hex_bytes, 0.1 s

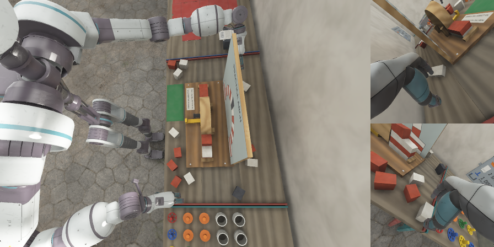R -191 933 -113, 1 99 -12, 100 0 7, 74, tips 21 10 153, 30 105 155, 5 105 155. L 235 923 689, 26 96 -9, 7 8 99, 77, tips 21 -9 154, 30 -106 155, 5 -106 155. Base. Camera 1024, -11 95 30, 99 11 0

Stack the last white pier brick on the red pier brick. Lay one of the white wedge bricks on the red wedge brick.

8008008008008008005F68008008008008008008008008007D46F184280E7BA8F759C800800800800800800800800800800800800
